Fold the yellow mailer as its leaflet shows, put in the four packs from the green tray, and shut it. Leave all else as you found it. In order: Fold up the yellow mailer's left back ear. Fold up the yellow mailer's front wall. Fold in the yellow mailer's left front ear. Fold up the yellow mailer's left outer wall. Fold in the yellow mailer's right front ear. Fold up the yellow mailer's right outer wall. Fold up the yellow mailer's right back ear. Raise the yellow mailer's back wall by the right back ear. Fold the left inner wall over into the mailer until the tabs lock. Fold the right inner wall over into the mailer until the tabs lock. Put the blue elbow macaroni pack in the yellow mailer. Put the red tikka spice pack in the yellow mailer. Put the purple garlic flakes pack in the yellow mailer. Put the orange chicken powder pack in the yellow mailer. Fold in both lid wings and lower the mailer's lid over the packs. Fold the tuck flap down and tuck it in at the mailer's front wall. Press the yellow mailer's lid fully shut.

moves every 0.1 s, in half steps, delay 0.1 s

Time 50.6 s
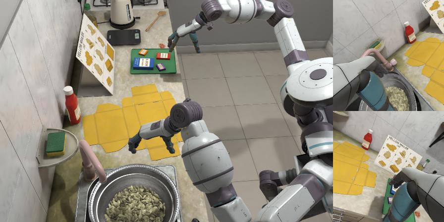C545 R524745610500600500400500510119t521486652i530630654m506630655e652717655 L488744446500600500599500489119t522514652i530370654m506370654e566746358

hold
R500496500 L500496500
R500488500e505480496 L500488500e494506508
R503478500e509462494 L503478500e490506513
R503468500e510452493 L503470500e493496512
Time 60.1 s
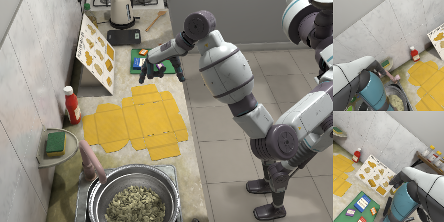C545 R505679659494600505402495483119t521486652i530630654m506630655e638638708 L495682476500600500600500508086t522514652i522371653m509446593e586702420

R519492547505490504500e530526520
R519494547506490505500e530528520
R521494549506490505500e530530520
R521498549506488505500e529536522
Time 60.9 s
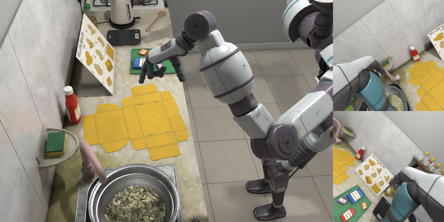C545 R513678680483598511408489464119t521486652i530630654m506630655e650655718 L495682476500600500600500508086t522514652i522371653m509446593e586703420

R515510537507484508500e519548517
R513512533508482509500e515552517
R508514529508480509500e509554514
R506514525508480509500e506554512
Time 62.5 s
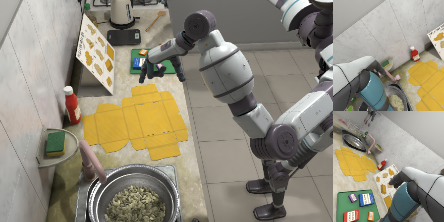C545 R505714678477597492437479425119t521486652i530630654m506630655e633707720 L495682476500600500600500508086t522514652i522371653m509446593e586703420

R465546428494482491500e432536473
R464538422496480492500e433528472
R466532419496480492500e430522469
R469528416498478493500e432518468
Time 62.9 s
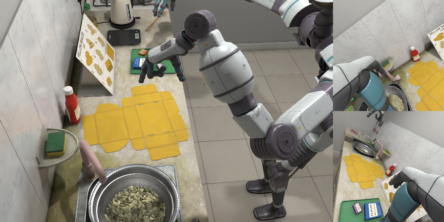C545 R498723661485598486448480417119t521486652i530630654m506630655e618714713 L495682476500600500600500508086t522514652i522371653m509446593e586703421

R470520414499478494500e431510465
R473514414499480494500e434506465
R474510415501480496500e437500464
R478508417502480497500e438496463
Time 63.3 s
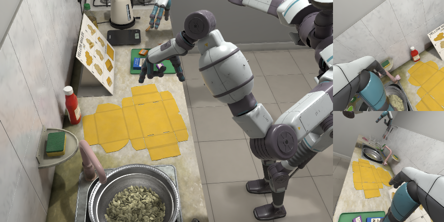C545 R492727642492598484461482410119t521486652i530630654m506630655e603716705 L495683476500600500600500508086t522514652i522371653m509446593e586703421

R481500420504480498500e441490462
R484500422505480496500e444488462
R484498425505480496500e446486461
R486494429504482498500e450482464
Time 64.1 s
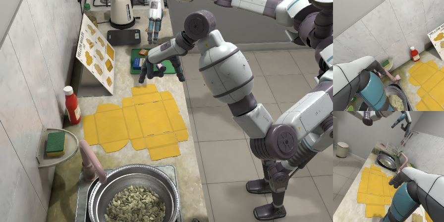C545 R487725611499600491486491401119t521486652i530630654m506630655e581708688 L495682475500600500600500508086t522514652i522371653m509446593e586703421

R495492454507488500500e469480471
R496490459507490500500e472480474
R497488465506490499500e477478477
R499494469506492499500e480482480
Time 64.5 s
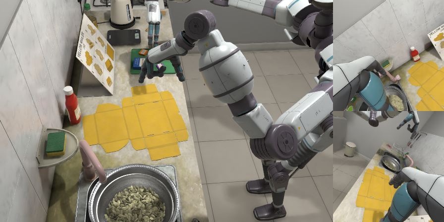C545 R486723602500600496495496400119t521486652i530630654m506630655e575704682 L495683475500600500600500508086t522514652i522371653m509446593e586703421

R498492473504492501500e483484482
R499492479503494500500e487486485
R499498484503496500500e491492488
R499496489e493492492
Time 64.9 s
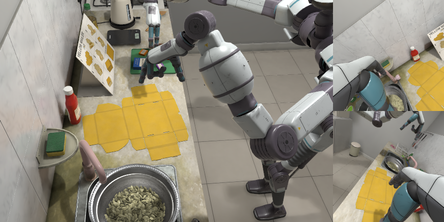C545 R486722597500600499500499400119t521486652i530630654m506630655e572701679 L495682475500600500600500508086t522514652i522371653m509446593e586703421

R500496493502498501500
hold
hold
hold
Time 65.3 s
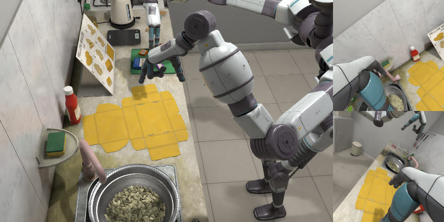C545 R486721597500600500501500400119t521486652i530630654m506630655e572700678 L495682476500600500600500508086t522514652i522371653m509446593e586703420

hold
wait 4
R496518489 L495522504500510500500t500497501i500510502
R491540476 L488548509500520500500t500494501i500513502
R488568460 L479574511502528501500t500491501i500514501
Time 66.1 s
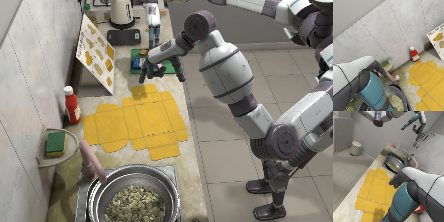C545 R486724595500600500501500400119t521486652i530630654m506630655e571702677 L495685476500600500600500503081t522512652i522377654m509446593e587706420

R481580450 L473586512502536501500t500490500i500511500
R481590445e482534471 L475594513502540501500t500490500i500510500e520552490
R481590445e483532469 L476594515502538501500t500490500i500510497e518548493
R484588445e483536467 L476590515502538501500t500490500i501511491
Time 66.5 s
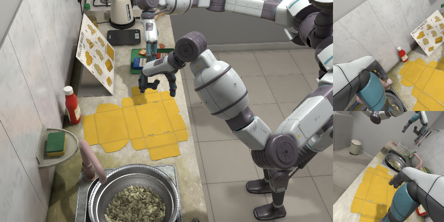C545 R482742584500600500501500400119t521486652i530630654m506630655e567710671 L489704479499600500597501476060t522499653i522393654m509446593e590717419

R486590446e482540464 L475592516503540502500t500490500
R483592447e483540459 L475594516503540502500t500490495i501504492
R481592445e484540458 L475594516502538501500t501489487i501504492
R485592453500500500500e486540462 L475592516502538501500t502490489i500501500
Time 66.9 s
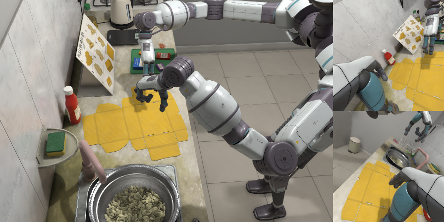C545 R479761572500600500501500400119t521486652i530630654m506630655e564718662 L484724483498600502586502448041t522485650i523403643m509446593e592727421

R490594464e493542467 L475594516502538501500t501489500i502510495m500500497
R493590480499500502500e500540477 L475592516502538501500t500501499i501501497m499500500
R496584492e505536486 L477588517502538501500t500500496i500498501m500500501
R501576498 L478594519502538501500t500494494i500503501m500500499
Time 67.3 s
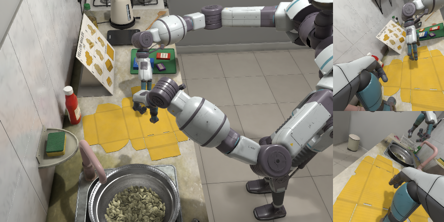C545 R477781565501600500501500400119t521486652i530630654m506630655e563727656 L478744486498600503567503426030t524477644i524409639m508446592e590735427

R502560501 L475592516502538501500t499502498i499498499m500500501
R500540500 L473592515502540501500t500502499i500498499m500500501
R500534500 L476592515500538503500t500497498i500503498m500500498
R500530500 L481592515499534502500t501501497i500499499m500500501
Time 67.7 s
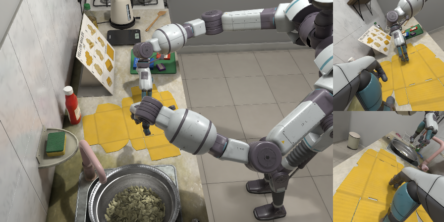C545 R477793565500600500501500400119t521486652i530630654m506630655e564732654 L472765490499600505542505409031t523477639i524407640m508446593e584740437

R500526500 L483590512499528502500m500500501
R502526501 L490586507499516502500
L493582502500506500500
L494568498500502500500
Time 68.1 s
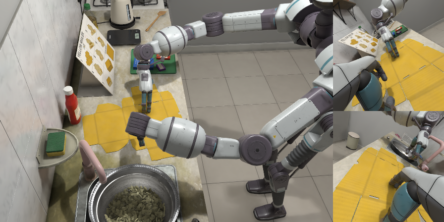C545 R477795565499600497501497400119t521486652i530630654m506631653e565734654 L470784492499600505526505404032t524478637i524406638m508446593e581744446

Rm500500502 L494552498
L497528500
hold
Rt501501500
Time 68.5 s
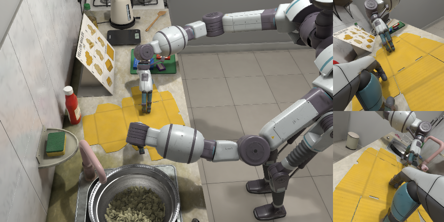C545 R477795565499600497500497400119t521486652i530630654m506630654e565734655 L470794492499600505525505403032t524478637i524406638m508446593e582747447

hold
hold
hold
L493502500
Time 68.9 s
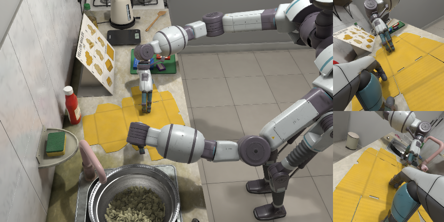C545 R477795565499600496501496400119t521485651i530630654m506630654e565734655 L470793492499600505526505403032t524478637i524406638m508446593e582747447

Rt501502501 L491502498
Rm499501502
hold
hold
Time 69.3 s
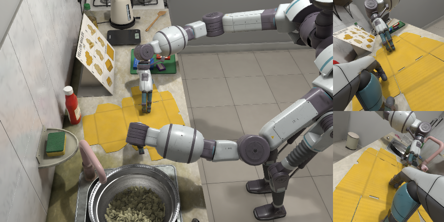C545 R477795565499600496501496400119t521486652i530630654m506630655e565734655 L469793492499600505526505403032t524478637i524406638m508446593e581747448

Rt502502500 L496502499
L494506498
L493518500
L490528500e496500505
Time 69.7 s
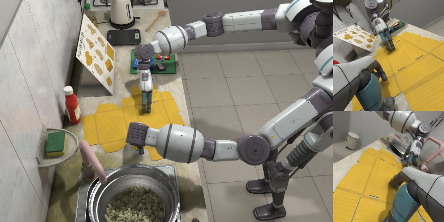C545 R477795565499600496501496400119t522486651i530630654m506630655e565734655 L469795492499600505525505403032t524478637i524406638m508446593e581747448

L490532503e497500508
Rt501503500m499501500 L491524506
Rt502504501 L491514511
Rt502506501 L491514518t499500500
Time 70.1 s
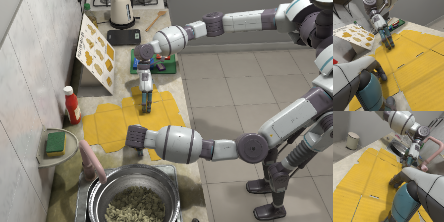C545 R477795565499600497501497400119t521486651i530630654m505631654e565734654 L468798493498600505526505404031t524478636i524408637m508446593e580746450

Rt502505501m500500501 L490514523i499497501
L491512521
L493508515503500500500i499496501
L494502511506500502500
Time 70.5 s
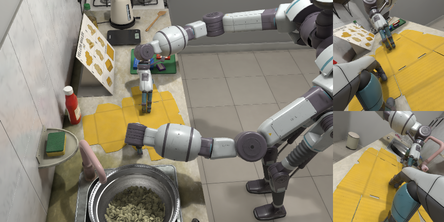C545 R477795565499600497501497400119t522487651i530630654m505631654e565734654 L467798495499600505526505404035t524481637i524406638m508446593e579746451

Rm501499501 L494496508509500502500
L494488508513500503500t500496499i500501500
L496478509519500505500t500495498
L497470510524500505500
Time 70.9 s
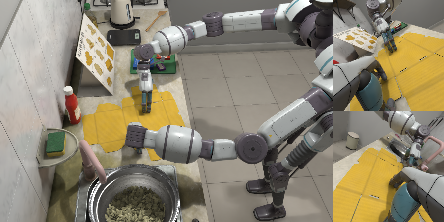C545 R477795566499600497500497400119t523487651i530630654m506631654e565734655 L466795496496599514526514405036t523481638i524405638m508446593e581748450

L497468513528500506500t500494497
Rt499505501m500499502 L496468515532500507500t501494497
L495470519534500508500t502494497
L493474525531502506500
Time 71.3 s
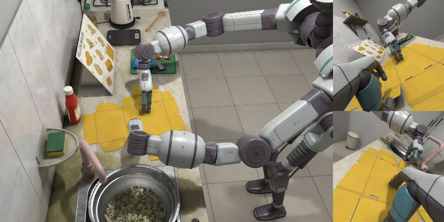C545 R477795566499600497500497400119t523486651i530630654m506631654e565734655 L466786497490593534525536410031t522477636i524405638m508446593e584751449

Rt498505501 L491476528526502505500t502498499
L489482537522500504500t502499500
Rt498505501 L487488543t502500501
L485496549503500500500t501502501i501503497
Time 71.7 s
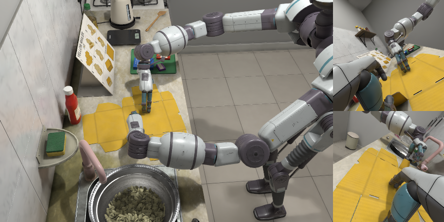C545 R477795566499600497500497400119t523487651i530630654m506631655e565734655 L464780505487587547523549416029t524475634i524405638m508446593e583754453

Rt497505501 L482508549490500497500t500503501i501506497e481486521
L482524547479500494500i501509498e478478519
L482534539473500492500i501510499e476476525
Rm500498501 L485544536470500492500t500494497i500501498m500500499e477478530
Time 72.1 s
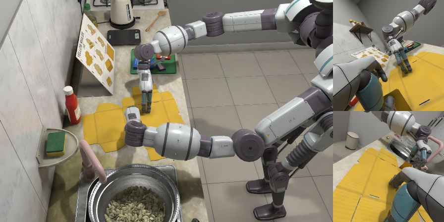C545 R477795565499600497500497400119t522487651i530630654m506631655e565734655 L461784515491593535524537410027t524478635i525415635m508446593e578750458

L486544535472500494500i500497499m500500497
L486542535474500495500t500492498i500499500m500500497
L489542527478500496500i500502500m500500497
L492532517482500497500t500496500m500500497
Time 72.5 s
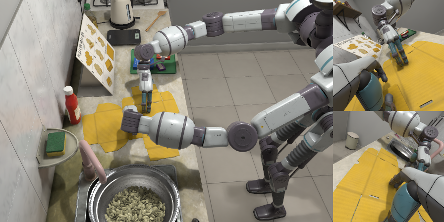C545 R477795565499600497500497400119t522487651i530630654m506631654e565734655 L459793521495598517525518405020t524470633i525414634m508445590e573745466

L497514498485500496500t500496499i500503499
Rm500497501 L499496484487500497500t500496499i500504499m500500498
L500492477487498497500t501496499i501504499
L500494477486498495500t501496500i501504500m500500499
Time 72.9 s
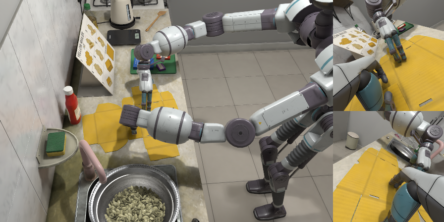C545 R477795565499600497500497400119t522487651i530630654m506631654e565734655 L460794518498600506526506404013t524465632i526419633m508445587e572743465

L500492477486500495500t500496500i500504500m500500499
Rt498505501m501497502 L499490479485500496500t500496499i500504499m500500499
L500492477485500496500t500498500i500502500
Rm501496502 L501492478486500495500t500500501i500500501
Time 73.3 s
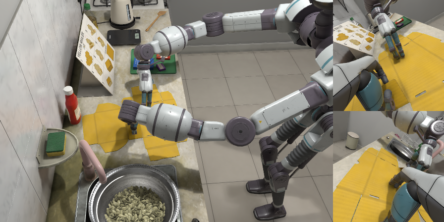C545 R477795565499600497500497400119t522487651i530630654m506631654e565734655 L461791513501600495527495404006t525460631i527423633m508445586e570739464

L500492480486500495500t500500501i500501501m500500501
L499492479487502497500t500498500i500502500
L499492479488500496500t500496499i501504499
L501494478492500497500t500496499i501504499
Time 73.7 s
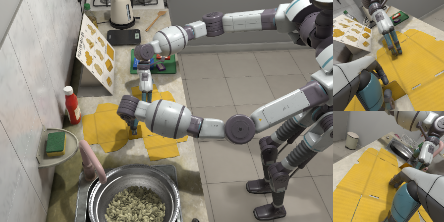C545 R477795565499600497500497400119t522487651i530630654m506631654e565734655 L462788508504599486526485405004t525459632i527425634m508445587e569736463

Rm500495502 L500496477500500500500t500496499i501504499
L501502476512500501500t499501502i499499502m500500506
L501504478524500505500t499498502i499501502
L501506483525500507500i500502502
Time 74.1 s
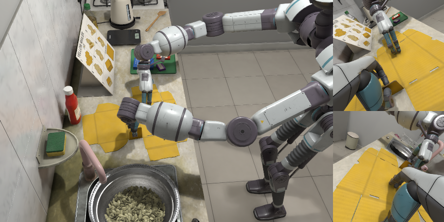C545 R477795565499600497500497400119t522487651i530630654m506631654e565734655 L462787504501600493526493404000t524457633i527427635m509446592e572738458

L500508487515500504500t500496501i500504501
Rm501495502 Lt500496500i500505500
L496504502501500498500t500496500i500505500
L496504502t500499499i500502499
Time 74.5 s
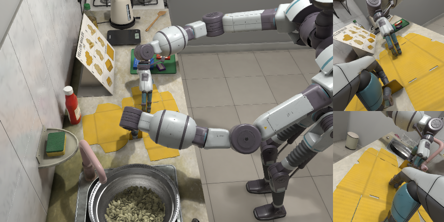C545 R477795565499600497500497400119t521487651i530630654m506631654e565734655 L463788503500600500526500403000t524453634i527432636m509446593e574740456

Rm501494502 Lt501493496i501507496m500500497
Lt502488493i503512492m500501496
Lt502486492i503514491m500500496
L498506499t502485492i502515491m500500496
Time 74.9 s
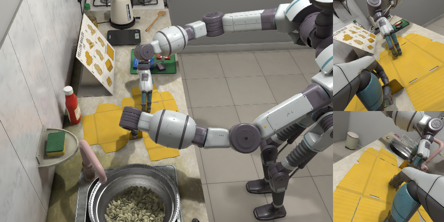C545 R477795565499600497500497400119t521488651i530630654m506632655e565734655 L463788503500600500526500404000t525451632i530433635m509446589e574740456

Rm500493502 Lt502484491i501516490m500500496
Lm500500496
Rt499504501 L497506500m500500496
Rm500492501 Lm500500496
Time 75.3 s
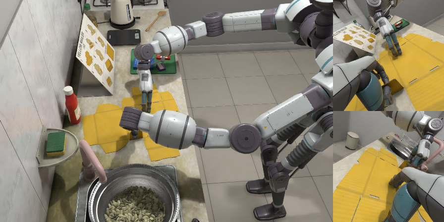C545 R477795565499600497500497400119t521488651i530630654m506632655e565734655 L463788503500600500526500404000t524451632i529433635m509446584e574740456

hold
Lm500499497
Rt500505501m501492502
hold
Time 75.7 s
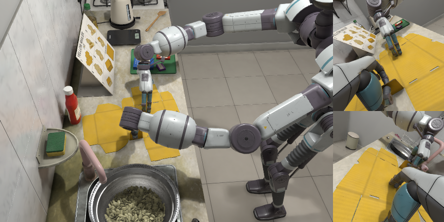C545 R477795565499600497500497400119t521488651i530630654m506631654e565734654 L463788503500600500526500404000t524451632i529433635m509445580e574740456

hold
Rt500504501m501491502
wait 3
Rm500491503
Rm500490503
hold
Rt501504501
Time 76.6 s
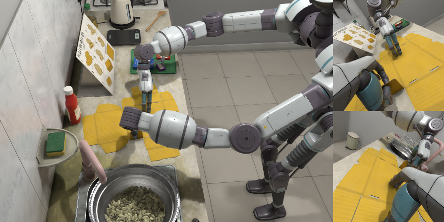C545 R477795565499600497501497400119t522487651i530630654m506631655e565734655 L463788503500600500526500404000t524451632i529433635m509445579e574740456

hold
Rm501490502
hold
hold
hold
hold
Rm500489502
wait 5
R500512503
R500496503 L500506500
R500472503m501489501e492472504 L512504504500502500500e509504484
R504450501t500499500 L527502508500504500500e518510473
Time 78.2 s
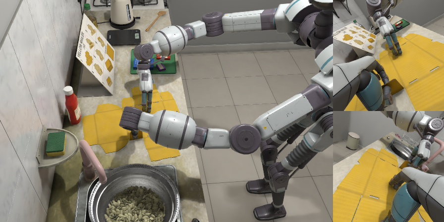C545 R477793565500600498501498400114t522491652i530630654m506621656e564732655 L464788504500600500526500403000t524451632i529433635m509445579e575741455

R529450502t500496500m500506499 L543500510500504500500t504484491i502517489m500499499
R558474507m500509499 L553500516500506500500
R571490512t500498500m500508499 L555500517
R573498516t500499500m500504499 L554500519501504498500
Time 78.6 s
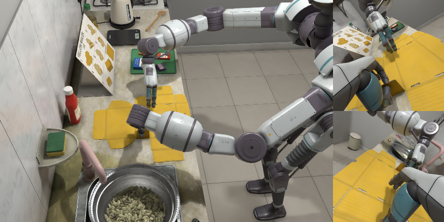C545 R487785567499600500501500400119t522487652i530630654m506628655e568729665 L474787507499600500523500403000t524451632i529433635m509444579e581746447

R575504517e539498558 L551504516500504497500
R575506514m500501500e539496555 L551506516501506498500
R575502514e539498550 L552502515501506498500
R575504514e539500548 L553504516
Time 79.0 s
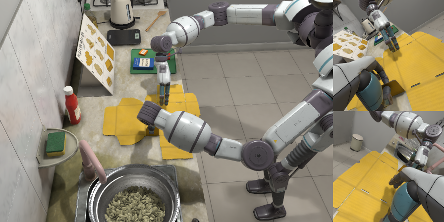C545 R503785570499600500501500400119t522486652i530630654m506630655e577728677 L485788510499600500519500402000t524451632i529433635m509444579e587750442

R569502515 L552502517501506498500
R565504514 L551504519501508498500
R548502509 L542502514501506498500
R531502506 L533502510500504497500
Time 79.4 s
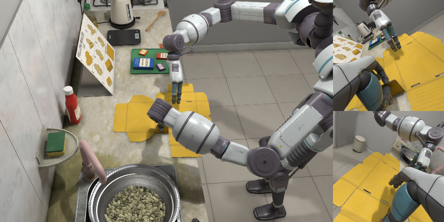C545 R517785574499600500501500400119t522486652i530630654m506630655e585728686 L496787514499600500515500401000t524451632i529433635m509444579e593754437

R516504502 L521504506500504497500
hold
hold
hold
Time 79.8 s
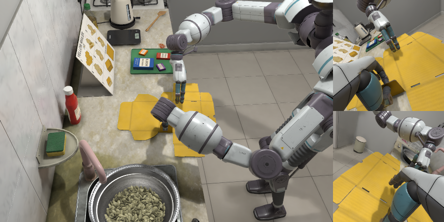C545 R519785574500600500501500400119t522486652i530630654m506630655e586728687 L498787515500600500514500401000t524451632i529433635m509444579e593754437

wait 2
L502500501
L502500501
L503500500
R500500500
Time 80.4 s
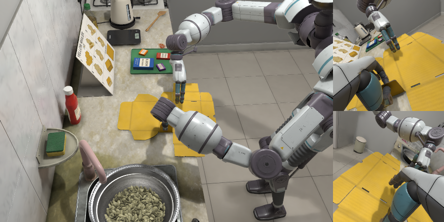C545 R519785574500600500501500400119t522486652i530630654m506630655e586728687 L499787515500600500514500401000t524451632i529433635m509444579e593754437

hold
hold
R509514494500504500500 L500500500t503490495i501510494
R517526488500508500500 L500498500t500498499i500502499
R520534487500510500500 L500496500t500501500i501500500
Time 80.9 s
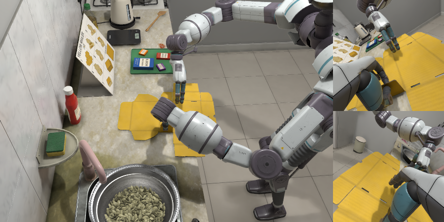C545 R520787573500600500499500400119t522486652i530630654m506630655e586729687 L499787515500600500514500401000t524451632i528433635m509444579e594754437

R517534491500508500500 L500492500i500499500
R512534494500504500500e506506502 L507480498t500501500i500499500
R504530498500502500500 L516468495502498501500t500501500i500499500
R499522502 L537462491503488502500t500504499i500496499
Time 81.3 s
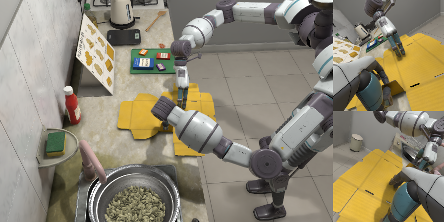C545 R523794571500600500494500400119t522486652i530630654m506630654e588731688 L500784515500600500514500401000t523453633i528431636m509444579e594753435

R503526500 L560470488506476502500t501509500i499492499m500501506
R503524500 L573482488508468503500t500511501i498489500m500500507e571514434
Rm499500501 L576492490509466502500t500512503i498489500m500500507e580514432
R500522500 L574494492509466502500t500511502i498489500m500500507
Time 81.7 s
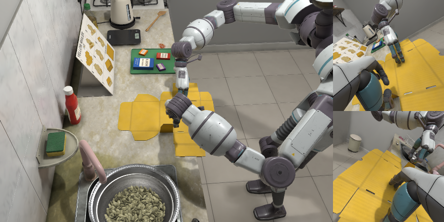C545 R523795571499600497493497400119t521485652i530630654m506630654e589732688 L513778513497600503532504405010t524463633i527421635m509444585e609756422

L573494493510464503500t500511501i498490500m500501506
Rt501502501m499501502 L568494497510464503500t500511504i498490503m500501505
L562496502508466503500t500507502
L555498507505466504500i499496502
